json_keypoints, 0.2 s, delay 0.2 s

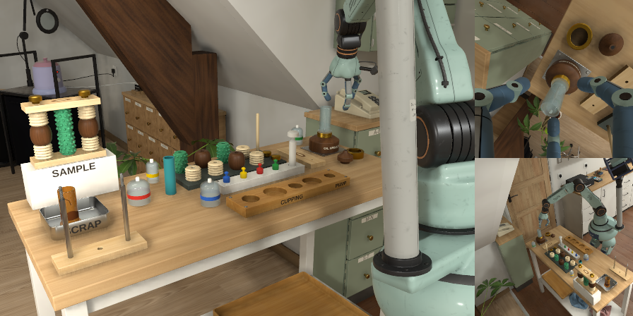R 508 -291 180, 23 -19 -95, 3 98 -19, 69, tips 0 -43 146, 37 21 147, -37 21 146. Base. Camera -491 788 482, 78 -53 -33, -56 -83 -1
{"arm": {"points": [480.2, -268.3, 294.5, 506.4, -335.0, 188.4, 508.9, -247.7, 171.5], "thumb": [0.0, -42.6, 146.5], "index": [36.8, 21.0, 146.5], "middle": [-37.1, 20.9, 146.2]}, "base": [0.0, 0.0, 0.000]}

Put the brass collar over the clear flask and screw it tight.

{"arm": {"points": [449.0, -294.0, 249.0, 471.1, -346.7, 134.4, 450.9, -259.8, 125.6], "thumb": [0.0, -42.8, 147.0], "index": [37.1, 21.2, 146.6], "middle": [-37.9, 21.0, 146.1]}}
